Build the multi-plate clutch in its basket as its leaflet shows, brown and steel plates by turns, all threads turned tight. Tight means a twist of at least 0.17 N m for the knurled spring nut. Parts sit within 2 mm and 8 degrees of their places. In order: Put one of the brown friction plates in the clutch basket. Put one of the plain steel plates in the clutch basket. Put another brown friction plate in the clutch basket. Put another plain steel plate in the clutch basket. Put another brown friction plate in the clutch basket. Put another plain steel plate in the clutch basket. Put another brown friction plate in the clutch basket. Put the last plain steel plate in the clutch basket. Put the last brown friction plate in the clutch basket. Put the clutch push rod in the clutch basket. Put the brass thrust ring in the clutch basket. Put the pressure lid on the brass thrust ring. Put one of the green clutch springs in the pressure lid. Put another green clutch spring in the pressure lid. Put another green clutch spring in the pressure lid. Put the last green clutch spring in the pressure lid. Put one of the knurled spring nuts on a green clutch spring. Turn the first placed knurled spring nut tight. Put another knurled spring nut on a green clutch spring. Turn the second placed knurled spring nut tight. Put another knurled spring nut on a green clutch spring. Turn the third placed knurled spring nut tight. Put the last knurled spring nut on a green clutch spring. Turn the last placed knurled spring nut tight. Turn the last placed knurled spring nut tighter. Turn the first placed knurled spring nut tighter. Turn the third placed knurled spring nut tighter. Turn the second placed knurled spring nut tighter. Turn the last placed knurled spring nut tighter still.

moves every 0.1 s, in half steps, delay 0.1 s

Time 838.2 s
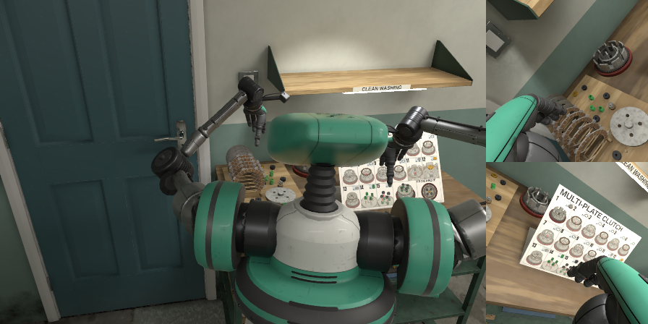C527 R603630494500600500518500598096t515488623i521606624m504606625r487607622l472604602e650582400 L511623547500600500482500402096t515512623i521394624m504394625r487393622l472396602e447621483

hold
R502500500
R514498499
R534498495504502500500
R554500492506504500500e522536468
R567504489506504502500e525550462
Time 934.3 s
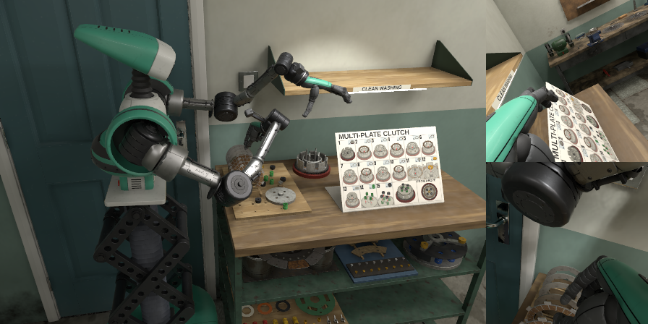C527 R501648588455588513493482598003t515534625i516560626m506544574r490540566l478539560e489642491 L569601553525594478404522484096t515534609i521373610m504372611r487372607l470377586e481613603

R490534559 L451408451499544533500e498374462
R491532547e492502521 L453414452498540531500e485374458
R494524529e495500519 L463434463498530522500e480398461
R498512516e499496510 L476454475498520514500e480428467
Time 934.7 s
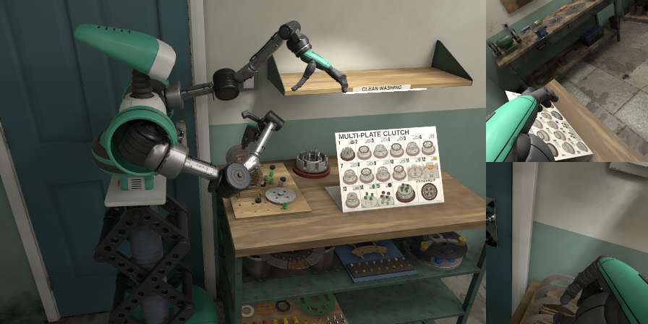C527 R499655602455588514493481598003t515534625i516560626m506544574r490540566l478539560e487641501 L557582543494596474401498516096t515534609i521373610m504372611r487372607l470377586e481588595

R500504506 L489478489498510508500
hold
hold
hold
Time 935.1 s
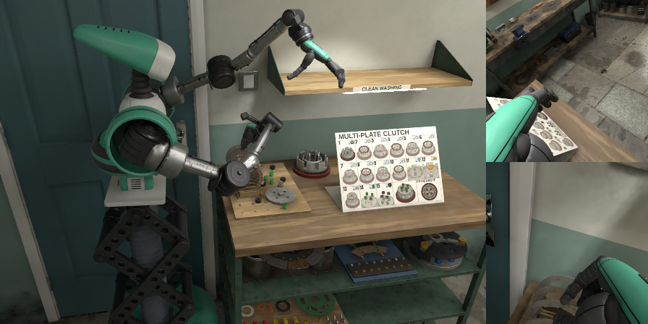C527 R499657604456589514493481598003t515534625i516560626m506544574r490540566l478539560e487641502 L553576539485595474404491526096t515534609i521373610m504372611r487372607l470377586e478578591

hold
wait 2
R499498498
hold
hold
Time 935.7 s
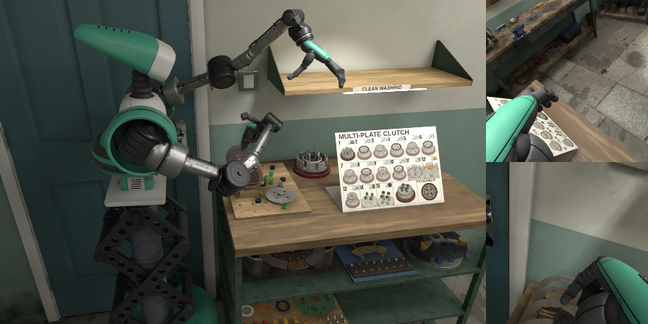C527 R499657604456589514494481598003t515534625i516560626m506544574r490540566l478539560e487641502 L554576539485595474404491525096t515534609i521373610m504372611r487372607l470377586e478579591

L500498500
hold
R499508502
R499520502
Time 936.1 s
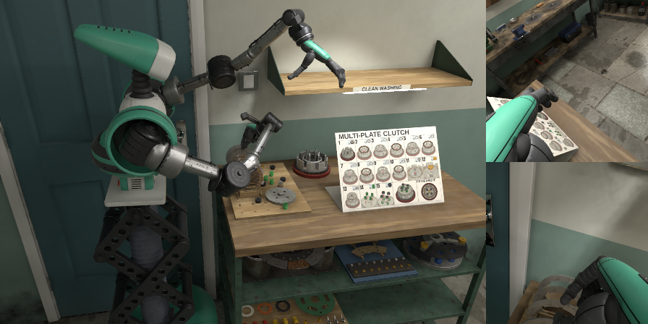C527 R499657604456589514494481598003t515534625i516560626m506544574r490540566l478539560e487641502 L554576540485595474404491525096t515534609i521373610m504372611r487372607l470377586e478578591

R499532502
R499538502
R499538502
R498530499
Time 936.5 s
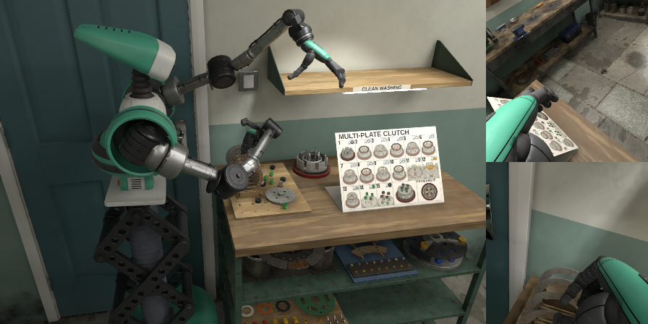C527 R499664604456588514494481598003t515534625i516560626m506544574r490540566l478539560e486643502 L554576540485595474404491525096t515534609i521373610m504372611r487372607l470377586e478578591

R498518499
hold
hold
Rt499499500
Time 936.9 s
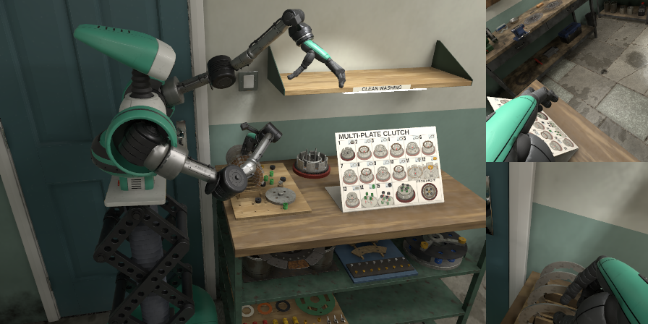C527 R499667604456589514494481598002t516535624i516560626m506544574r490540566l478539560e485645502 L554576540485595474404491525096t515534609i521373610m504372611r487372607l470377586e478578591

hold
Rt499504500i500494500
hold
Rt500504500i501493499
Rt500504500i501494499
Rt500504500
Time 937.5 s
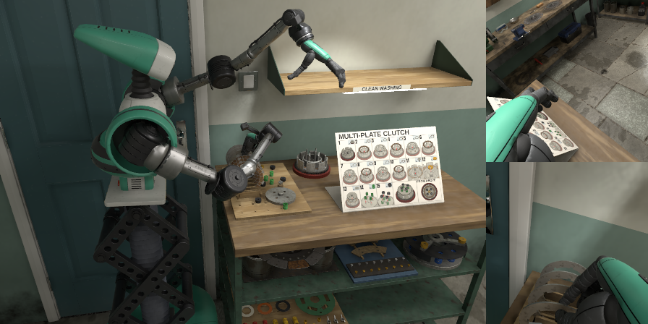C527 R499667604456589514494481598000t515538624i516554626m506544574r490540566l478539560e485645502 L554576540485595474404491525096t515534609i521373610m504372611r487372607l470377586e478578590

Rt501503499i501496499r500500499
Rt501508497i501492497m500500497r500500497l501501498
R500500500t501512495i502488495
Rm500500497r500500497l501501497
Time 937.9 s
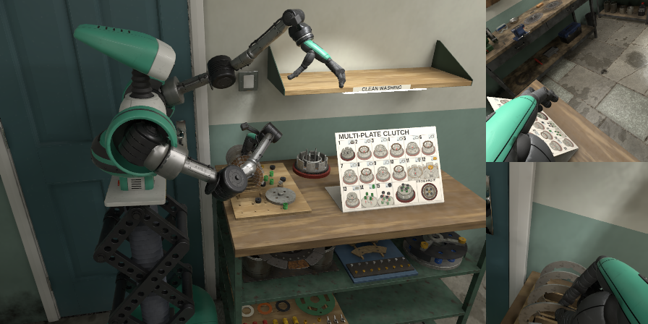C527 R499667604456589514494481598000t515540624i516552625m506544573r490540564l479539558e485645502 L554576540485595474404491525096t515534609i521373610m504372611r487372607l470377586e478578590

Rt501512496i502488496m500500497r500500497
R500496500m500500497r500500497l500500498 Lt500499501i500501501m500501501r500501501l500501501
R500490500i502488495m500500497r500500497l500500498
R500480500501498498500 Li500501500
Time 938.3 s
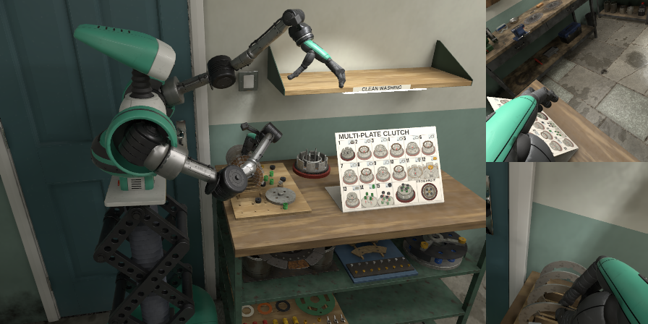C527 R499667604456589514494481598000t515540624i517552626m506544569r490540561l479540556e485645502 L554576540485595474404491525096t515534609i521373610m504373611r487373607l470378587e478578591

R494464500m500500497r500501497l500501498
R486454498
R460456493m500500497r500501498l500501498
R435464488 L499502498
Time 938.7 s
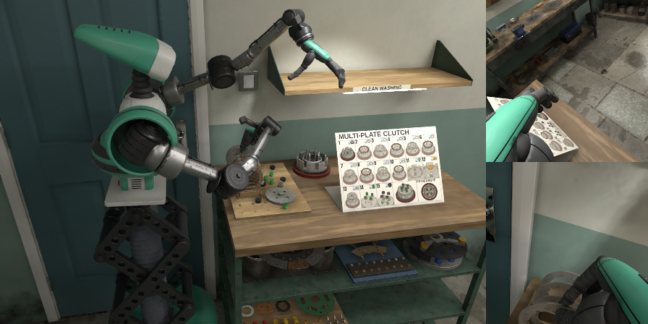C527 R497660604456589514493481598000t515540624i517552625m506544566r490541558l478541553e486643502 L554576540485595474404491525096t515534609i521374610m504373612r488373608l470378587e478578591

R411476486m500501498r500501498l500501498 L495520495496500501500e507518527
R399482482e491522466 L493542490491500502500e512540547
R401488477e495514480 L490578485484500504500e518572563
R412488467t502512496i502489496m500500499r500502499 L487604478479500507500
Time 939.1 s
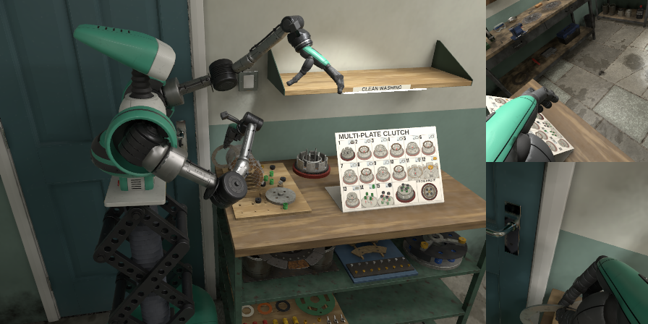C527 R481655601457589514493481598000t514540624i517552625m506545563r490542556l478542551e485647496 L553580538484595472404492525096t515534609i521374610m504373612r488373608l470378587e479582595

R442492440 L484622475477500508500
R477490413 L483622472475500508500
R503490391 L483622470475500508500
R517490380499500502500 L483622470477500508500
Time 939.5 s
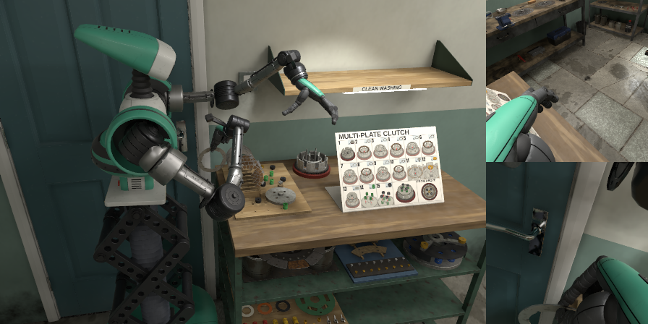C527 R468653587457589514493481598000t514540624i517552625m506545563r490543555l478542551e483651484 L550607532480587455404492527096t515534609i521374610m504373612r488373608l470378587e481605607

R524490376 L483622472477500508500e477596525
R528490377499502502500 L482622474475500508500
R541490383499508502500 L482620476475500508500
R558488389499514502500 L483616481473500509500
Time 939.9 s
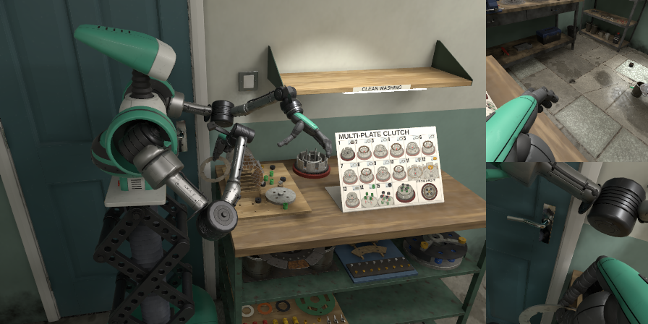C527 R472651561457589515495481598000t514540624i517552625m506545563r490543555l478542551e478651461 L546632526475577441404491528096t515533609i521374610m504373612r488373608l470378587e476626612

R573488396498522499500 L486592504466504511500
R584486405498526499500 L490562535455508512500
R595482427498530501500t503512496 L495528571444510516500
R603476452499532502500 L499508593437512518500
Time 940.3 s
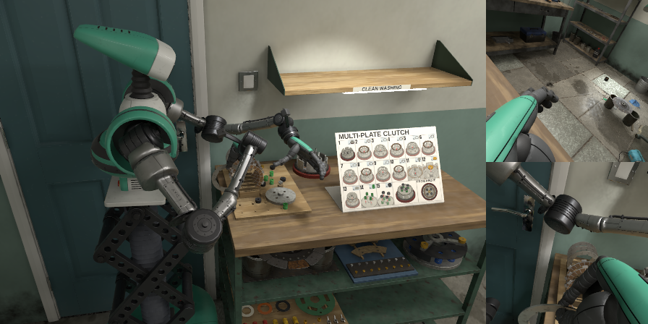C527 R487649541460589522511481598000t514540624i517552625m506545563r490543555l478542551e470645441 L543648528467556424406492534096t515533610i521374610m504373612r488373608l470378587e467643614

R612470479500532500500 L501496600436514515500
R619466498500532500500 L499494587440514514500
R623464507498532499500 L498496560457510511500
R622464509498532499500 L499498533476506506500
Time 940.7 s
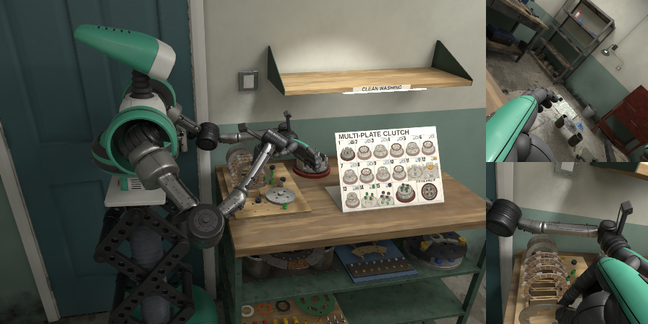C527 R510642538465589530534482592000t515540624i517552625m506545563r490543555l478542551e472641440 L542646547456515412410499545096t515533610i521374610m504373612r488373608l470378587e460652615

R616464509501532498500 L499496512
R607466509501532498500 L499498504496502501500
R585472509501526498500
R558480508501516498500
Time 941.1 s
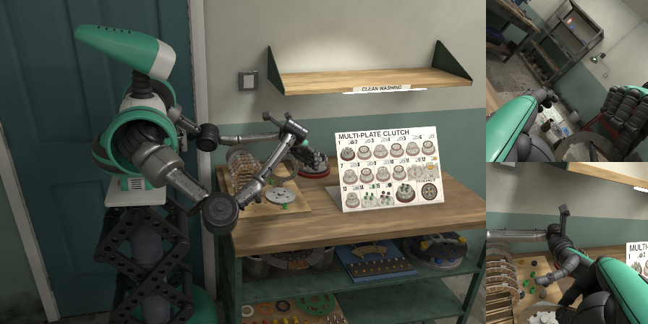C527 R534635539472589537553482583000t515540624i517552625m506545563r490543555l478542551e481637448 L542646549454507412411502546096t515533610i521374610m504373612r488373608l470378587e460653613

R530490504501508498500
hold
hold
hold
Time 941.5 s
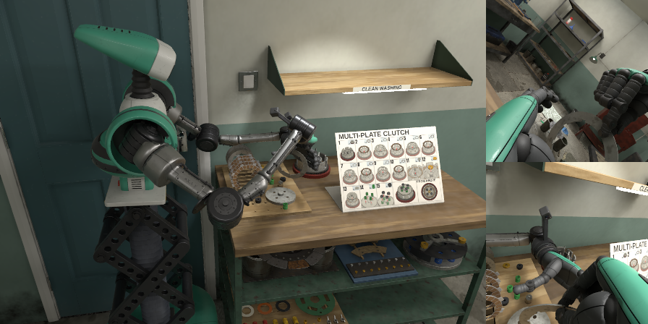C527 R539633540475589539557481580000t515540624i517552625m506545563r490543555l478542551e484635452 L542646549454507412411502546096t515533610i521374610m504373612r488373608l470378587e460652613

R511492497 L511494497502500501500
R526484495500502500500 L524486494
R543474493 L544476491
R550472491 L555472488
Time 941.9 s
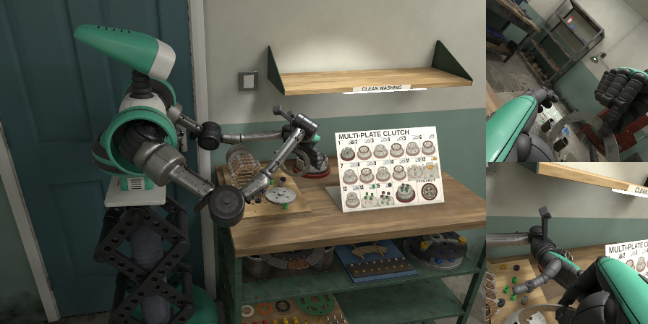C527 R543631540475589539558481579000t515540624i517552625m506545563r490543555l478542551e486634453 L546644549454508412412501547096t515533610i521374610m504373612r487373608l470378587e462650612

R544474491 L549472489502500501500
R529482493 L533480493
R511490499 L516490496
R502496501 L504494499
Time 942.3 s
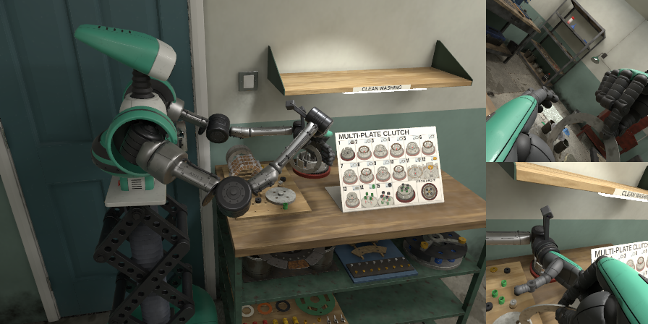C527 R551627538475589539558481579000t515540624i517552625m506545563r490543555l478542551e490630457 L555639547453508412412500547096t515533610i521374610m504373612r488373608l470378587e472640606

hold
hold
hold
hold
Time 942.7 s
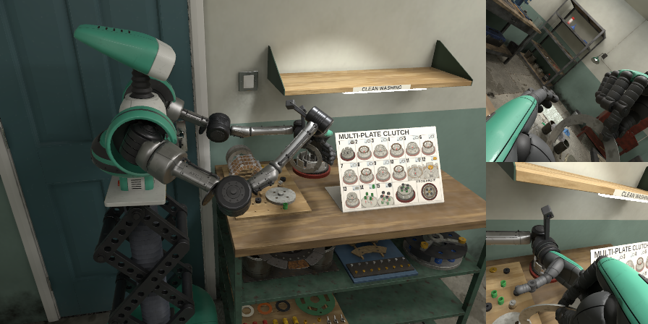C527 R551627538475589539558481579000t515540624i517552625m506545563r490543555l478542551e490629458 L555639547454508412412500547096t515533610i521374610m504373612r488373608l470378587e472638606

L493504494498494501500
Rt504512496 L485506487496488501500
L477508479496482501500
L473506472494480498500e447562520
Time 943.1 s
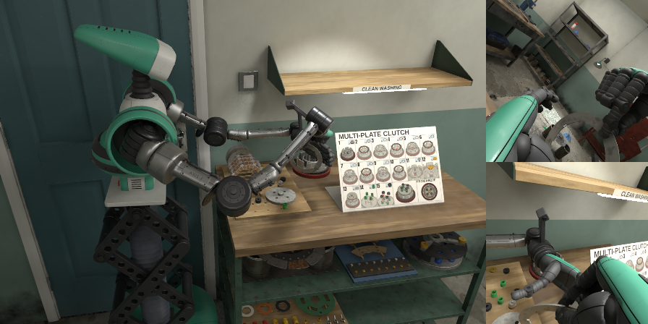C527 R551627538475589539558481579000t515540624i517552625m506545563r490543555l478542551e490630458 L554640545459507409409501542096t515533610i521374610m504373612r488373608l470378587e469643607

L474506468496484499500e457546513
L478504467
L485502471498498501500
L491502479
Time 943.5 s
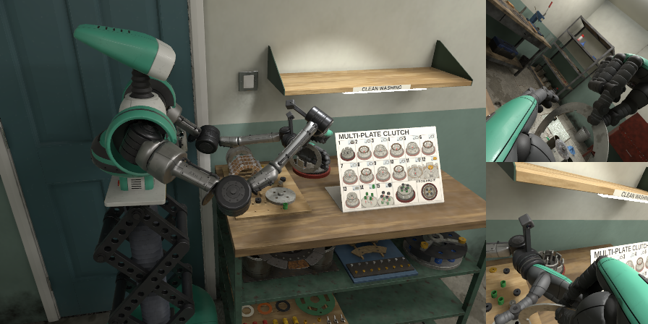C527 R551627538475589539558481579000t515540624i517552625m506545563r490543555l478542551e490629458 L549641539467505406406502533096t515533610i521374610m504373612r488373608l470378587e461653610

hold
hold
hold
hold
Lt500497503i500501502m500503503r500503502l501501501
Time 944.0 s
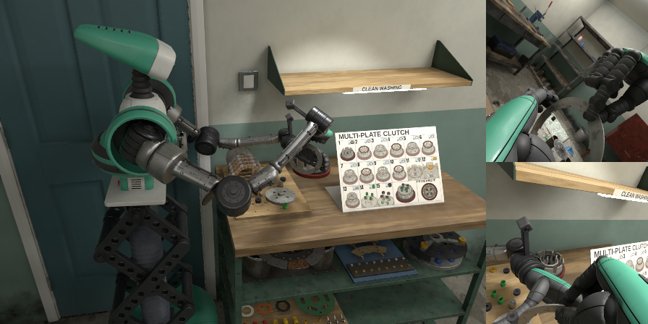C527 R551627538475589539558481579000t515540624i517552626m506545563r490543555l478542551e490629458 L548641536467504406406502533096t515533609i521374610m504373612r488373608l470378587e460654609

Lt500491506i500507506m500509507r500508507l502505506
Lt500488508i500512509m500512509r500512509l502508508
Lt500499502i500513509m500513508r500512508l501509508
Lt500504497i500500499m500499498r500503502l500504504
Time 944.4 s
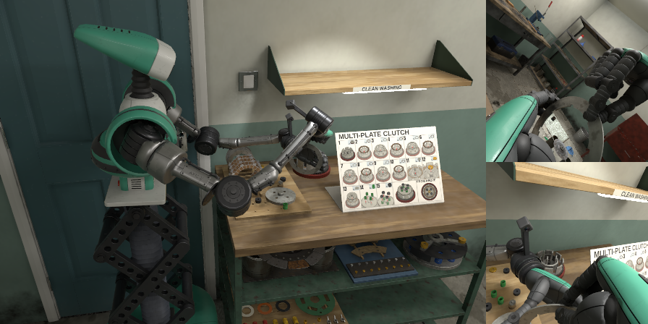C527 R551627538475589539558481579000t515540624i517552626m506545563r490543555l478542551e490629458 L548641536467504406406502533096t515529613i521378614m504379617r488378612l471381590e460654609

Lt500501498i500499498m500496496
L499500498r500498499
Lt500494503i500503502m500502501r500503502l500504503
Lt500495503m500503502
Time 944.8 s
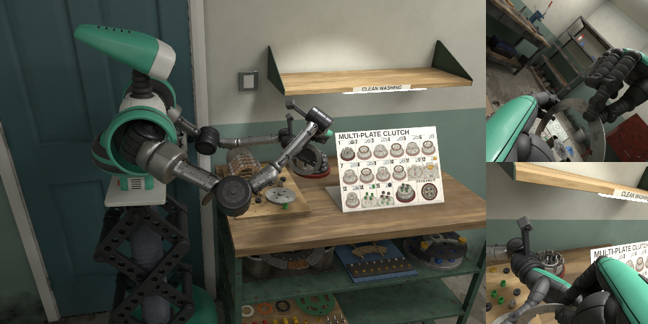C527 R551627538475589539558481579000t516540624i517552626m506545563r490543555l478542551e490629458 L548641536467504406406502533096t515528613i521381616m504382617r488384616l472387596e460654609

Li500504502
Li500504502m500502502r500502501l500502501
Lt500497502m500502502r500502501l500502501
Lr500502501
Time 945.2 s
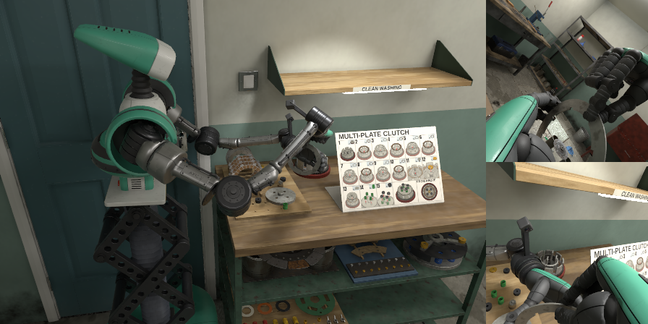C527 R551627538475589539558481579000t516540624i517552626m506545563r490543555l478542551e490629458 L548641536467504406406502533096t515523616i521384618m504385619r488387619l472390599e460654609

Lt500497502i500503502m500502501r500502501l500501501
Lt500498501i500504502m500502501r500502501l500502502
Lt500498501i500505503m500503502r500502501
Lt500498501r500502501l500502502
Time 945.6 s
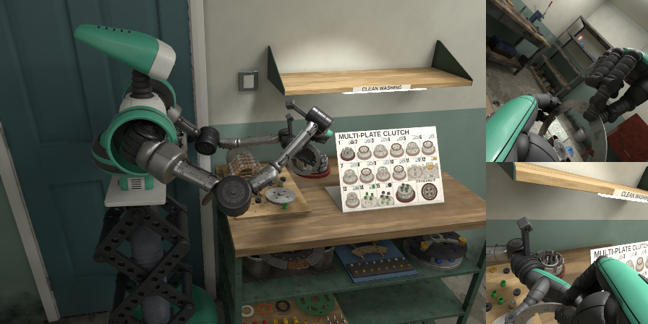C527 R551627538475589539558481579000t516540624i517552626m506545563r490543555l478542551e490629458 L548641536467504406406502533096t515521618i521386619m504387621r488390620l472393600e460654609

Rt502512495 Lt500497501i500505503m500502501r500502501l500502501
Lr500502501
Li500506502m500501500
hold
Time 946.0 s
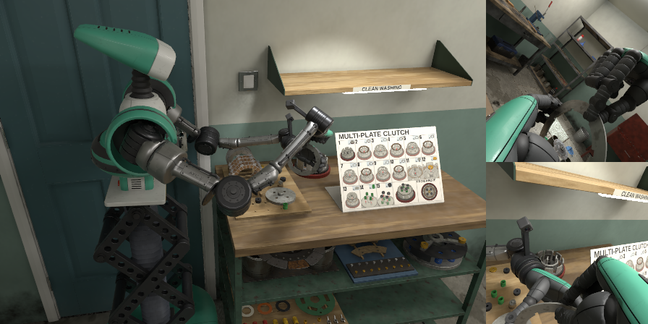C527 R551627538475589539558481579000t516540624i517552626m506545563r490543555l478542551e490629458 L548641536467504406406502533096t515519618i521386620m504390623r488393621l472396602e460654609

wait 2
Lt500496502i500506503m500501501
Lt500494502i500507503m500502501
Li499508503
Li499509503m500503500r500502501
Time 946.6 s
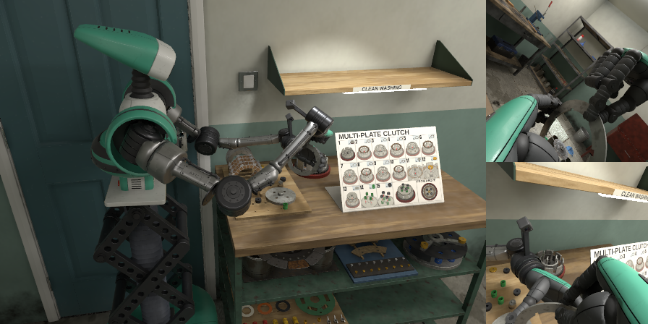C527 R551627538475589539558481579000t516540624i517552626m506545563r490543555l478542551e490629458 L548641536467504406406502533096t515518619i521386620m504390623r488393621l472396602e460654609

hold
Lr500503501
Lt499497501i499508503
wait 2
Rt501506498i501494498
Rt500501500i500499500
Rt500499500i500501500
Rt500499500i500501500
Rt501498499i500502499
Rt501498500i500503500
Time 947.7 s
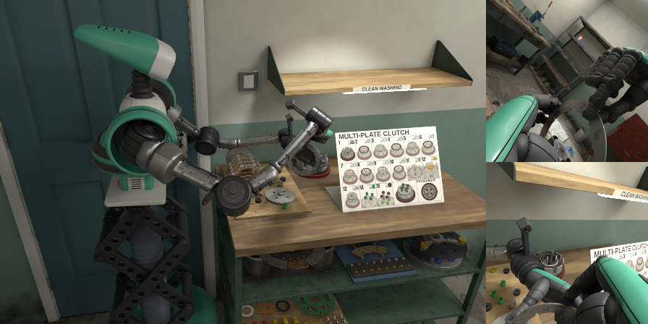C527 R551627538475589539558481579000t515538624i517554626m506545563r490543555l478542551e490629458 L548642536467504406406502533096t515518619i521386620m504391623r487394622l472396602e460654609

Rt500494500i499507500m500499504r500498504l500499503
Rr500499503
Rt499497500m500499508r500498506l501498505
Rl500499503
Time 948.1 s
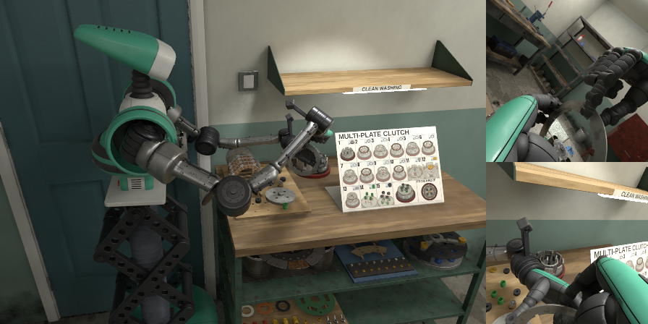C527 R551627538475589539558481579003t516533624i516560626m506544566r490542558l478541553e490629458 L548642536467504406406502533096t515518619i521386620m504391623r487394622l472396602e460654609

Rm500501504l500500503
Rm500500502r500500502l500500502
Ri500499500m500500502r500500502
Rl501500501 Lt498497501m500503501r501503501
Rm500500502r500500502l501500501
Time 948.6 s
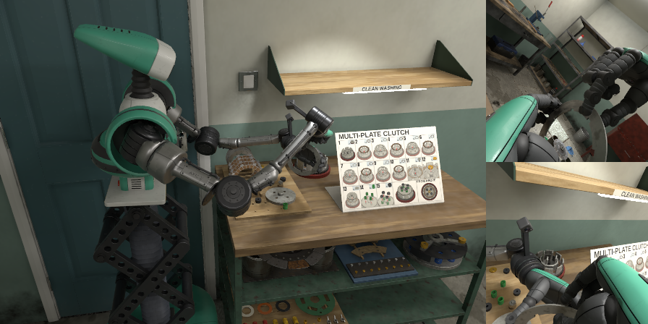C527 R551627538475589539558481579005t515533624i516561626m507544572r490541563l478540557e490629458 L548641536467504406406502533096t515518619i521386620m504391623r487394622l472396602e460654609

R500490500
R501474502r500500502l500499501
R501456504
R500446506498500499500
R500452506 L504500509
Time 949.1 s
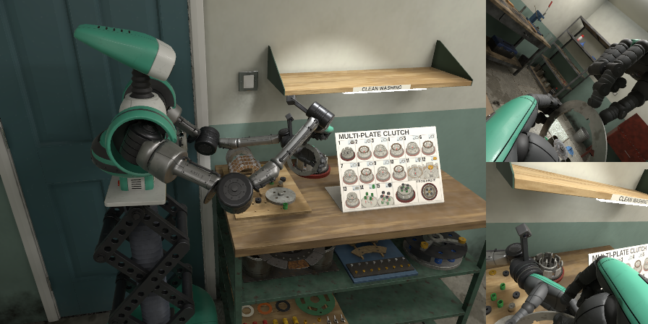C527 R551623538475589539558481579004t515533624i516561626m507543574r490541566l479539559e491627459 L548641536467504406406502533096t515519619i521386620m504391623r488394622l472396602e460654609

R501472502 L510502525
L517504544
L525506559
L527506561
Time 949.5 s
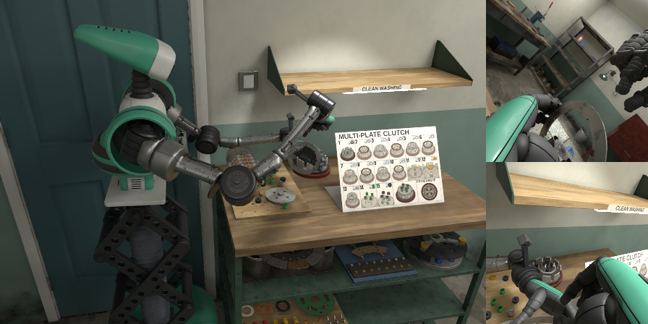C527 R552615539476589539558481579004t515533624i516561626m507543574r490541566l478539559e493623460 L550642541467504406406502533096t515519619i521386620m504391623r488394622l472396602e461653610

L523504552
L513502535
hold
hold
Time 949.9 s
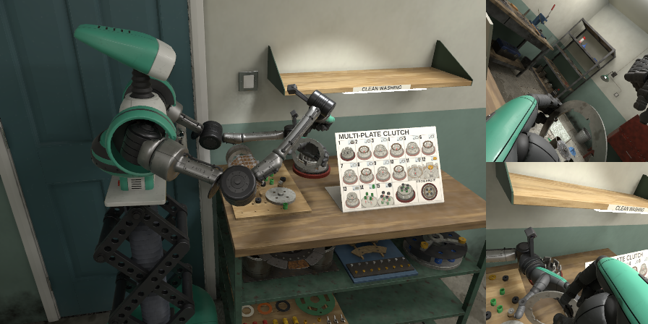C527 R552616539476589539558481579004t515533624i516561626m507543574r490541566l478539559e493623460 L555643551467504406406502533096t515519619i521386620m504391623r488394622l472396602e464649611

hold
L500500500
R498498499t500501501i500499500 L501500498502498499500
R489498487500496500500t500503499i500495498m500500499r500500499 L505498491506494493500t500496501i500507503
R476498466500492500500t500501500i500499500m499500500r500499500e488502470 L508498479514486487500
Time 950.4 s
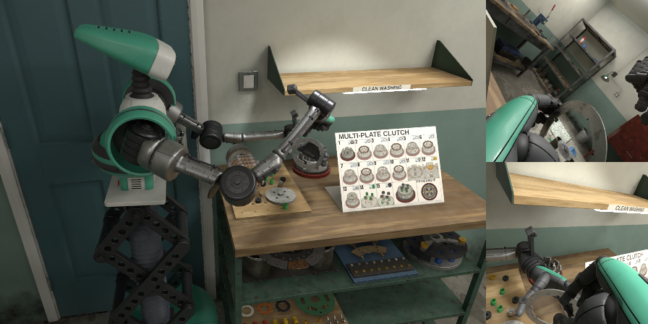C527 R552616539476589539558481579004t515533624i516560626m507543574r490541566l478539559e493623460 L555643552468505406405502533096t515519619i521386620m504391623r488394622l472396602e464649611

R459498439500486500500i500501500 L515498461525474478500
R443496416502480501500m500500501 L519498445533462470500
R434496403501476502500 L522496436537456465500
R432496400499476502500 L523496434539456463500e492502514
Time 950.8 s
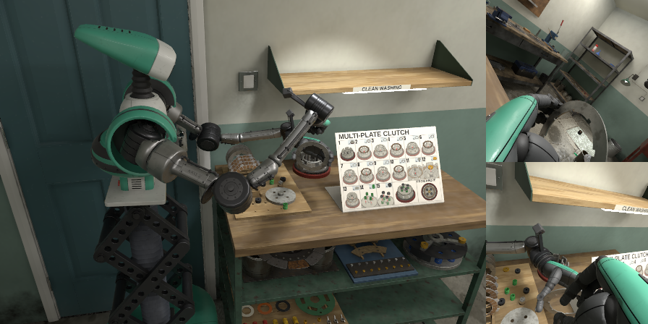C527 R544615528472589537550481584002t515534624i516559625m506544574r490540566l478539559e489625451 L559644545486524404402512517096t515518619i521386620m504391623r488394622l472396602e461652613

R440496411499478502500 L521494439534460466500e503492511
R449496423499480502500 L519496447529464471500e506496493
R455498431499480502500 L515498454528468473500
R461498439499484502500 L509498467531466478500
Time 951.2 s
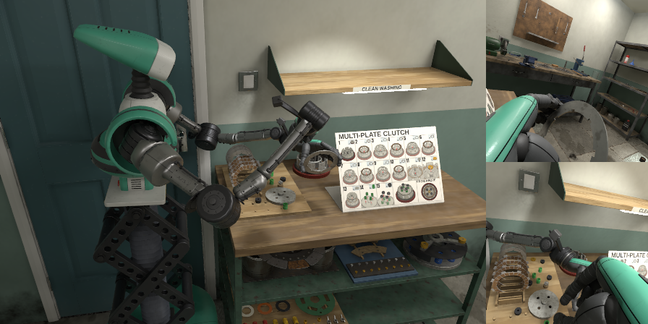C527 R531615509467589532537481591003t515534624i516559625m506544575r490540566l478539559e481627440 L565645533521546414406533494096t515518619i521386620m504391623r488394622l472396602e460652614

R464498449499486502500 L505500483535462485500i499506502e480540424
R475498464 L495502517540456499500e487522457
R488498484500496500500 L485502554545452510500e501498504
R497498497500498500500 L478504581545448517500e517474536
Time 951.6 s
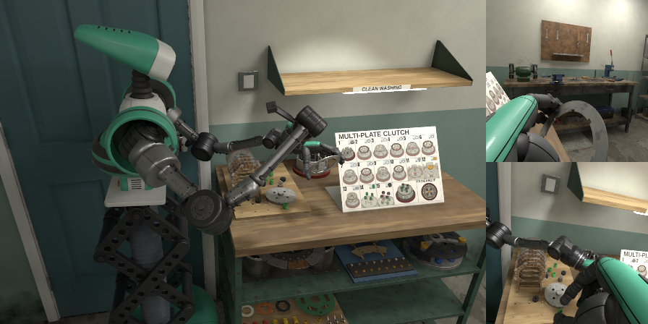C527 R523615498464589529528481594003t515534624i516559625m506544575r490540566l478539559e476626434 L567645530546562436413546481096t515518619i521387620m504391623r488394622l472396602e458658602

L475508591546446521500e530460542
L474508592547446524500e531462523
L473510590547448525500e529470500
L473510588547448525500e527472487
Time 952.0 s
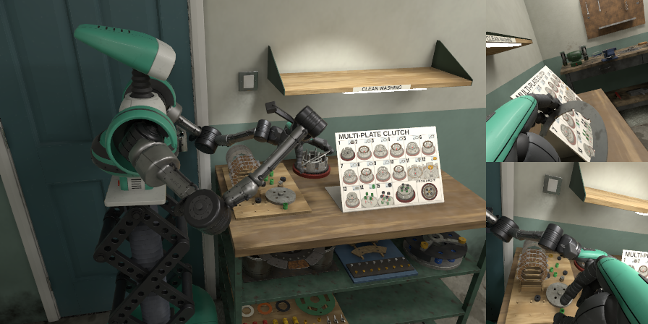C527 R523614498464589528528481594003t515534624i516559625m506544575r490540566l478539559e475626434 L562647549553582479418544463096t515518619i521387620m504391623r488394622l472396602e462652608

R499500502 L475512589549446526500e528472483
R495508517500498500500 L475512591549446526500e528470481
R488518536500494500500 L477514591547448525500e526470482
R480532563500488500500 L481514592545452525500e522470487
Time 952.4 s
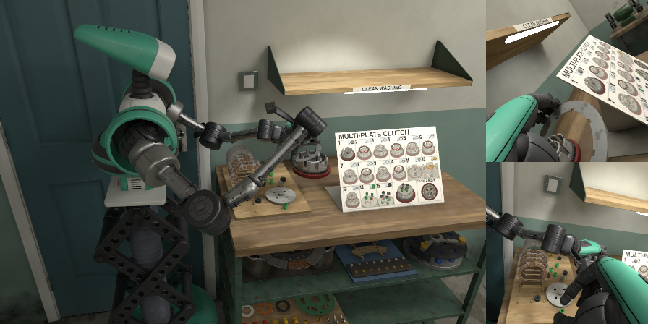C527 R523615499463589528527481594003t515534624i516559625m506544575r490540566l478539559e475627434 L556650569538589525427545448096t516518619i521387620m504391623r488394622l472396602e467647605

R474546586500484500500 L484518593541456526500t498497501m501503501e518474495
R470554602500482500500 L500522596526478526500e507484521
R468556607500482500500 L523528598506506524500
R466556609500482500500 L542534603489530524500
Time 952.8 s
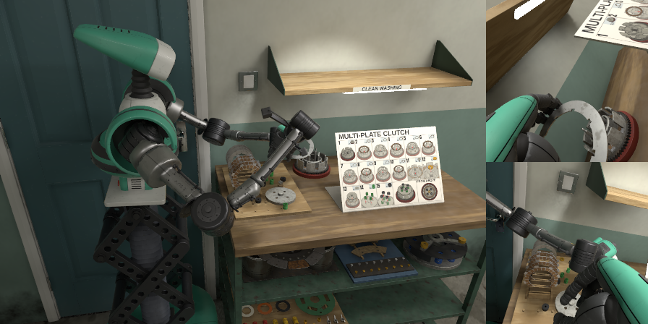C527 R518624515460589524517482597003t515534624i516559625m506544575r490540566l478539559e478632441 L553653589512582555435549442096t515519619i521387620m504391624r488394622l472396602e470642606

R466556609502482501500 L552538606477546525500
R466556607502482501500 L558538605470554525500
R467556605501482498500 L558538603469556522500
R470552600501484498500 L558538597469552521500
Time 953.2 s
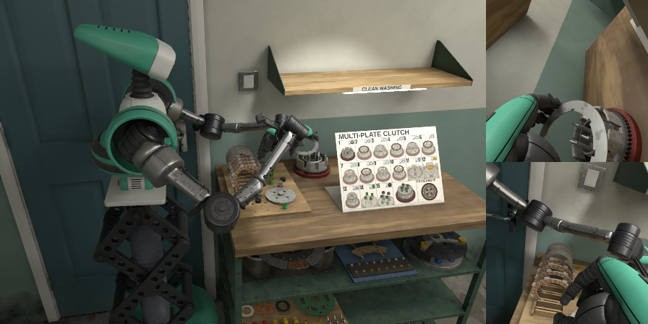C527 R512635535457588519506481598003t515534624i516559625m506544575r490540566l478539559e483639453 L562660607510589544416531455096t515519619i521387620m505391624r488394622l472396602e464642621

R498500499500500500500 L500498500500500500500
hold
R507482469
hold
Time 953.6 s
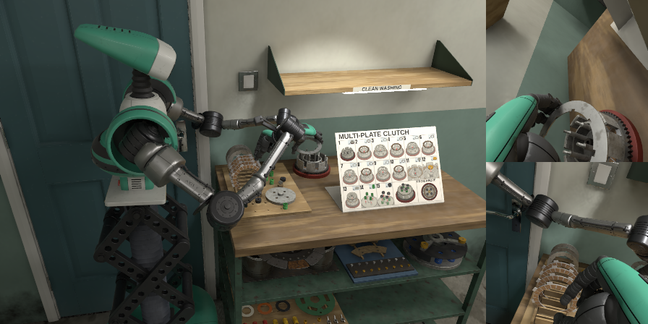C527 R510639543457589517500482598003t515534624i516559625m506544575r490540566l478539559e484641457 L566663614509593536409522466096t515519619i521387620m505391624r488394622l472396602e463642624

L499502502
hold
Le499512489
Le496528470
